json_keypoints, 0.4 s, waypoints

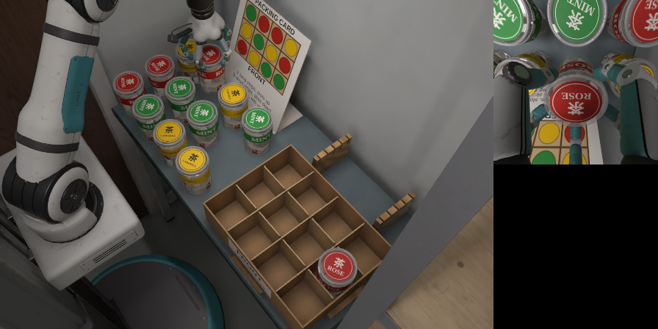R 586 278 208, 1 0 -100, 80 60 1, 83, tips 0 -49 146, 47 -15 146, 29 40 146, -29 40 146, -47 -15 146. Base. Camera 121 -552 1155, 30 43 -85, 80 -60 -2
{"arm": {"points": [585.5, 278.5, 328.1, 545.0, 247.8, 207.8, 627.7, 309.1, 208.4], "thumb": [0.0, -49.0, 146.2], "index": [46.9, -15.4, 146.4], "middle": [29.1, 40.4, 146.4], "ring": [-29.3, 40.1, 146.2], "little": [-46.8, -15.4, 146.3]}, "base": [0.0, 0.0, 0.000]}

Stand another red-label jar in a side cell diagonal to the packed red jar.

{"arm": {"points": [585.7, 270.8, 403.6, 550.8, 244.3, 283.4, 621.8, 297.0, 283.7], "thumb": [0.0, -38.1, 144.5], "index": [31.8, -10.7, 142.9], "middle": [20.1, 27.5, 143.0], "ring": [-20.0, 27.4, 142.7], "little": [-31.4, -9.7, 142.6]}, "base": [-0.2, 0.1, 0.000]}
